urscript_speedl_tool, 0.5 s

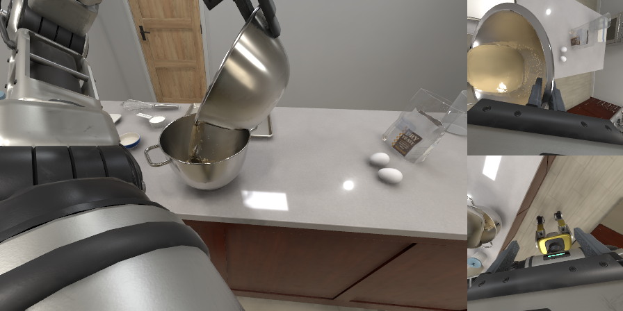R 174 -20 80, 0 100 0, 65 0 -76, 110. L 55 42 353, 55 82 18, 81 -47 -34, 13. Camera 427, 0 66 75, 100 0 0

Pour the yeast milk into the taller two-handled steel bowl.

speedl(in_tool([0.000, 0.000, 0.000, 0.00, 0.00, 0.00]), a=5) # right
rq_move(0) # right
speedl(in_tool([0.006, -0.031, -0.041, -0.29, 0.05, -0.09]), a=5) # left
rq_move(255) # left
